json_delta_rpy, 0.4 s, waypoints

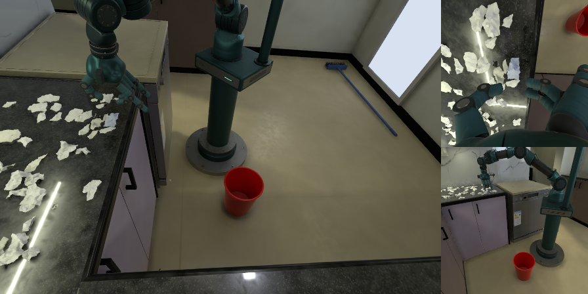R 749 134 935, 8 -9 -99, -70 70 -12, 37, tips 0 -29 128, 35 103 129, 12 26 130, -12 26 130, -35 103 129. Camera 996 715 1381, -56 -38 -73, -65 75 10

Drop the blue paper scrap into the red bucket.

{"arm": {"position": {"x": 9.7, "y": -10.4, "z": -73.8}, "rotation": {"roll": -0.1, "pitch": 0.1, "yaw": -2.8}, "thumb": {"thumb_x": 0.0, "thumb_y": 0.6, "thumb_z": -0.7}, "index": {"index_x": 0.0, "index_y": 0.2, "index_z": 0.3}, "middle": {"middle_x": 0.0, "middle_y": 0.3, "middle_z": 0.1}, "ring": {"ring_x": 0.0, "ring_y": 0.3, "ring_z": 0.1}, "little": {"little_x": 0.0, "little_y": 0.2, "little_z": 0.3}}}
